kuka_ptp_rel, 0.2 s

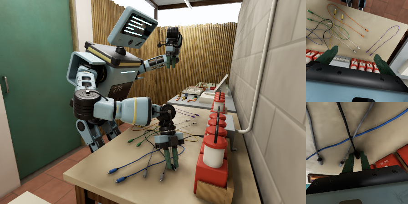R joints 90 50 -78 89 50 -81 86, 595 -382 15, 30 -30 -91, 69 72 -1, 20. L joints 133 29 -68 101 114 -116 81, 414 126 384, 0 0 -100, 0 100 0, 110. Torso joints 426. Base. Camera 728 -930 413, -37 90 -25, 92 39 3

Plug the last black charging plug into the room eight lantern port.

R: PTP_REL {A1 -0.08, A2 0.05, A3 0.01, A4 -0.16, A5 0.01, A6 0.18, A7 -0.14}
R: GRIP(21.2)
L: PTP_REL {A1 0.00, A2 -0.10, A3 -0.04, A4 -0.16, A5 -0.06, A6 -0.02, A7 -0.07}
